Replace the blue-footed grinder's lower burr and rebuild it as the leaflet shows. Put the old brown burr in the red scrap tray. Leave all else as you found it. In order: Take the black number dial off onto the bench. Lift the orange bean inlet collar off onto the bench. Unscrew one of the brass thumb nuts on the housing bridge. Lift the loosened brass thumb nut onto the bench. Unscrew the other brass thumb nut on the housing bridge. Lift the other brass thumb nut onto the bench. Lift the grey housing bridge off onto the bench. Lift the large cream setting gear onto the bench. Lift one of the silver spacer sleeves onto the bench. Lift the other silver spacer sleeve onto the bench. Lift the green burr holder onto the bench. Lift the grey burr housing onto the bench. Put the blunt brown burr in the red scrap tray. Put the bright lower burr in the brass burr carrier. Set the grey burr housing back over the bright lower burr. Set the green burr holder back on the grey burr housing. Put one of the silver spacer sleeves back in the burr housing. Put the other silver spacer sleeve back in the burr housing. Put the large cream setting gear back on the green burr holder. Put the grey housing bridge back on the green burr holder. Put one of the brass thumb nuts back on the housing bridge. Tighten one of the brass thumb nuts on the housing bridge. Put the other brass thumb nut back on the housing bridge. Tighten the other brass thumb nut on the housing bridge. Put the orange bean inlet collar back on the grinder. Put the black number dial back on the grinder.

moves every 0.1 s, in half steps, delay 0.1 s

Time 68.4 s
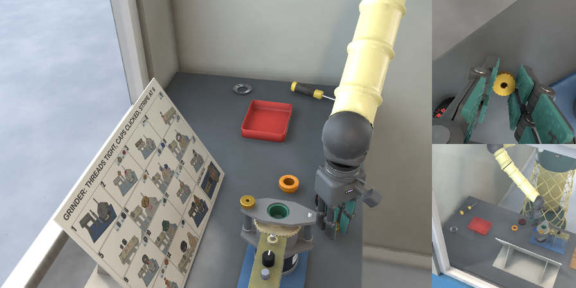C539 R549684407500600499409500459023e599559494

R500516498
R500506498
hold
R500506498500500500500
hold
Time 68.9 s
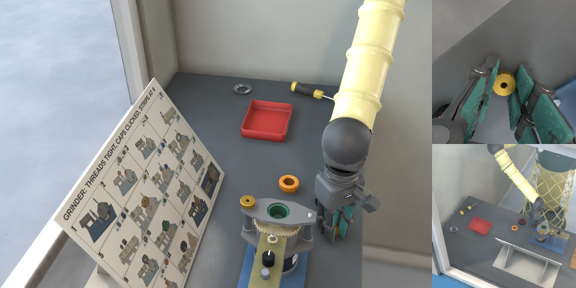C539 R549685407500600499408500460023e598559493

hold
R500506498500500500514
hold
hold
R500500500
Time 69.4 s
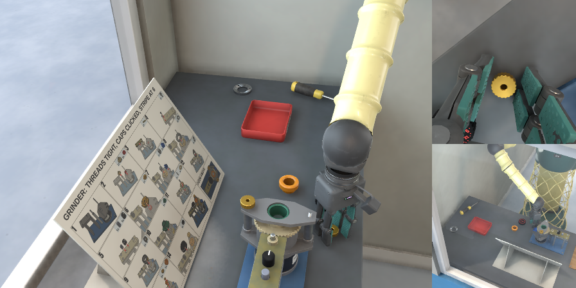C539 R549686407500600500408500460037e598560493

R500496500
R500480500
R500462500
R500444500500512500500e514470512
R498432500500524500500e516466513
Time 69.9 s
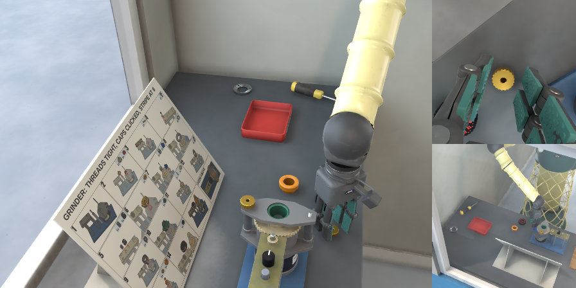C539 R549679407500600499407499463037e600555494

R492428497500532500500e515458507
R488430496500534500500e512460500
R485432493500536498500e511462498
R479432492500536498500e509464495
R475434492500536500500e506466489
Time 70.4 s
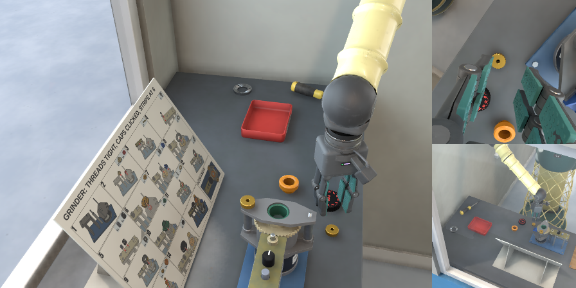C539 R545660406500600499400500494037e604545495

R469436491500536500500e504468487
R463440488500536500500e501470480
R458444487500536500500e498474475
R452452484500536498500e491484470
R444458481500536500500e486486463
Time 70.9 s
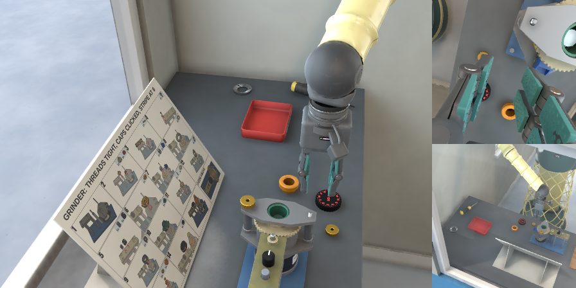C539 R535644403500600499404500528037e603537489

R438472480500536500500e480496458
R435484479500536500500e477502454
R433496479500536500500e474508449
R433504479502536502500e472514447
R433510479502536502500e472522447
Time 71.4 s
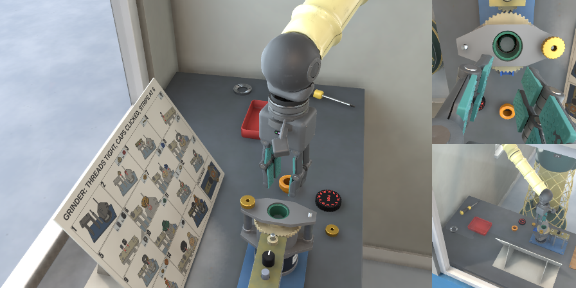C539 R517640398500600499419501559037e597538476

R435512479500534502500
R444508481500528502500
R458506485500530502500
R477504492500556500500e492498472
R492500499500584500500e499484480
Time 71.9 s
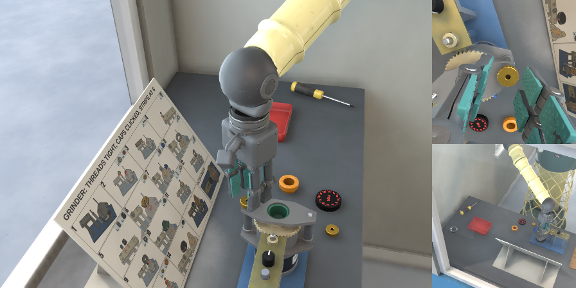C539 R504642394501600499447501585037e592542465

R500498500502598502500e505472481
R502500500502602500500
R502500500500602500500e506470475
R500498500500602500500
R500500500500604500500e505472470
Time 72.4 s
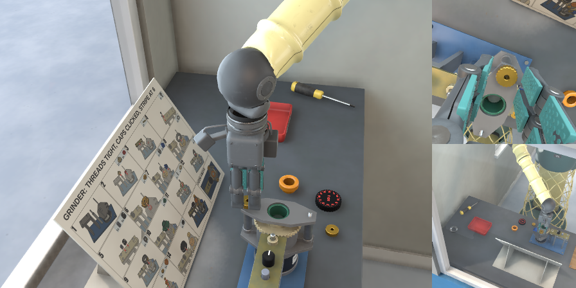C539 R504643393500600499537501593037e593535458

R500498500500602500500
R502500500500602500500e505472468
R500498500500602500500
R500498500500604500500e506474461
R500498500500604500500
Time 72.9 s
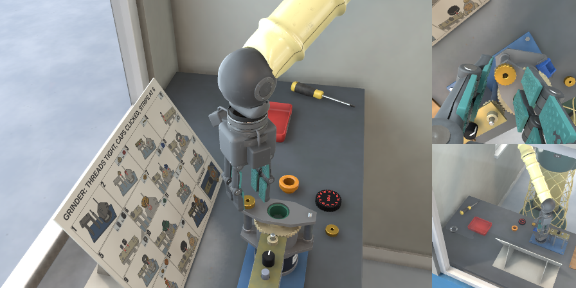C539 R504642394500600499598501522037e595527448

R500498500500602500500e507474457
R500498500500602498500
R500500500500602498500e508478453
R502500500500596500500
R500498500502560500500e509482457
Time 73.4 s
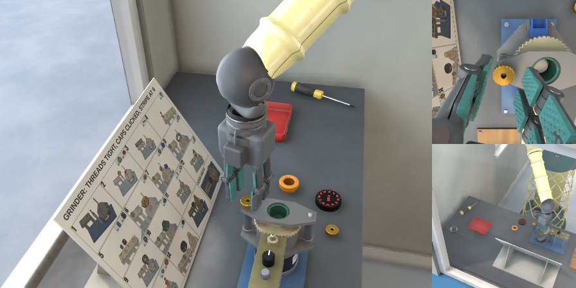C539 R504642394500600499575499434037e597520436

hold
R500500500500502500500
hold
R502502500
R502510500e500502490
